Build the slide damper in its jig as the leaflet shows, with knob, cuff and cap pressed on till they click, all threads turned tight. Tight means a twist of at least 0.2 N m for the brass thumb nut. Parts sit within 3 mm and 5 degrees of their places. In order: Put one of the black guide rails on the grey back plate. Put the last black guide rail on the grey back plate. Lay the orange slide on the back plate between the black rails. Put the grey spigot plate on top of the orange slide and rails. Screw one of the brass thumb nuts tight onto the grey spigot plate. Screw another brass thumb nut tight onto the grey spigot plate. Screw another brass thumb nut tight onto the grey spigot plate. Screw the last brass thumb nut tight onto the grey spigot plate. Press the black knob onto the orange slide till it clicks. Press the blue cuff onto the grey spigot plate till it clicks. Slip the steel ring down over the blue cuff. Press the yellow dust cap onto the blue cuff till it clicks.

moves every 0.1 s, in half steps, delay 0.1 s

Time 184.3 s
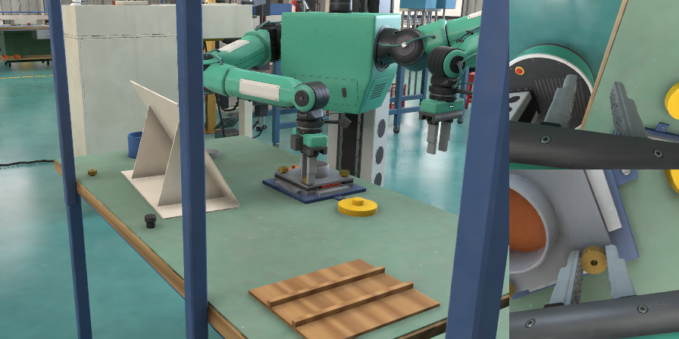C516 R535613603500600500525500403024e466552665 L614590595500600501421500439035e694502628

R499498502497610500500
R499498502497612500500e507522500
R499498502497610500500
R499496502497610500500
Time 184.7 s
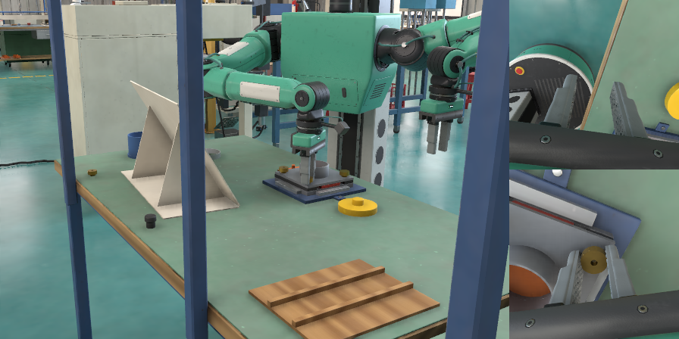C516 R535613603499600500446500416024e466555666 L614590595500600501421500439035e694502628

R499498502497610500500
R499498502497610500500
R499496502497610500500
R499496502497610500500
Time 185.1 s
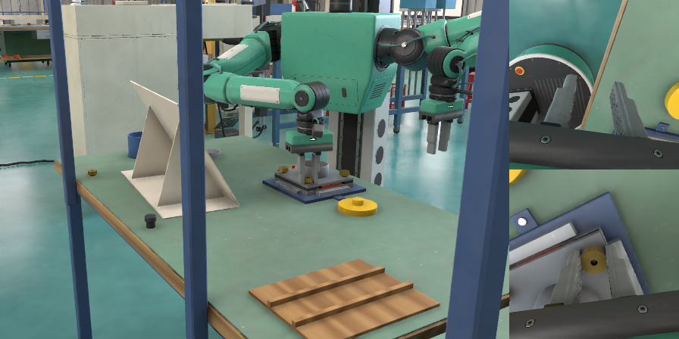C516 R535613603500600501402500481024e467559666 L614590595500600501421500439035e694502628

R499496502499610502500
R499496502499610502500
R499496502499610502500
R499496502499610502500e512528504
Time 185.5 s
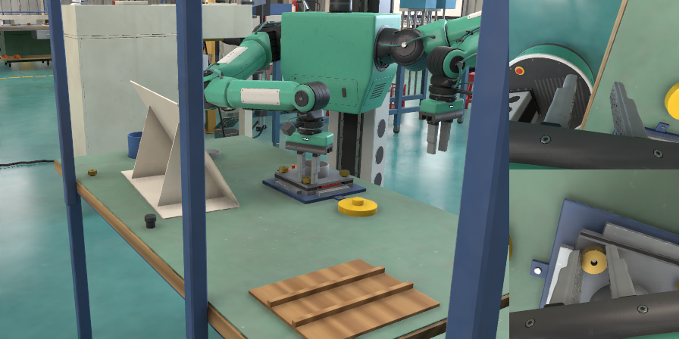C516 R535613603500600501419499558024e468563667 L614590595500600501421500439035e694502628

R498496503500608500500
R498496503500602500500
R500498503500566500500
R500498503500526500500
